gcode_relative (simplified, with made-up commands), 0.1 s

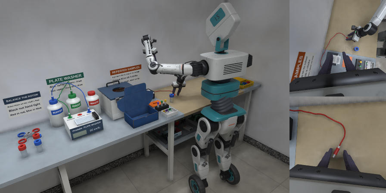R 508 135 18, 42 1 -91, -6 -100 -4, 47. L 529 359 358, 18 -32 -93, -88 -48 0, 40. Base. Camera -1161 1104 857, 85 -32 -41, -37 -93 -4

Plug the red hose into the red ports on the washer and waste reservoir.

T1 G91 G1 X0.0 Y0.0 Z0.0 A0.0 B0.0 C0.0 S6.7
